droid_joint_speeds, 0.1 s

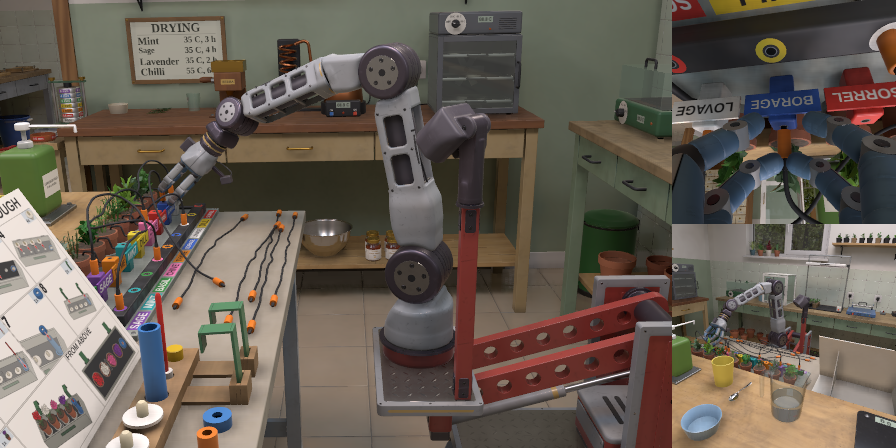R joints 21 4 109 26 26 -124, 878 -169 890, 70 -6 -71, 10 100 1, 30, tips 18 -23 147, 18 23 146, -18 9 143, -18 -9 144. Torso joints 77. Base. Camera 437 1382 1295, 3 -95 -30, -100 -2 -2

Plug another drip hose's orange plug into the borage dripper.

[-0.01, 0.02, 0.03, 0.02, -0.04, -0.02, 0.77, 0.000, 0.000, 0.000, 0.000, 0.000, 0.000, 0.000, 0.000, 0.000, 0.000, 0.000, 0.000, 0.000, 0.000, 0.000, 0.00]
